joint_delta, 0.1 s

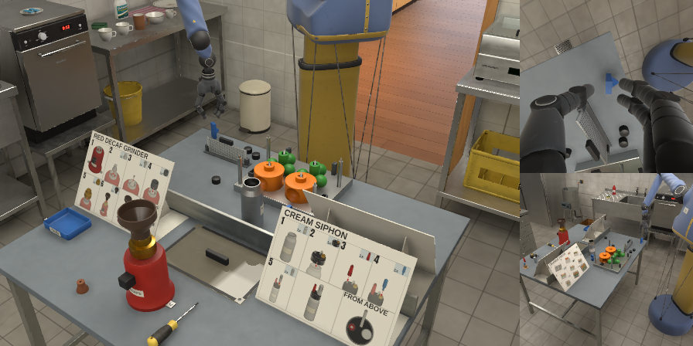R joints 43 109 -104 125 -32 -17 -14, 175 -674 125, -1 -1 -100, -32 95 0, 40, tips 0 -32 177, 15 30 178, -15 30 178. Torso joints 934. Base. Camera 2363 -852 1192, -83 15 -54, 19 98 -1

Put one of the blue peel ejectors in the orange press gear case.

R500499500499500501500498t500502500i500498500m500498500 B500500500
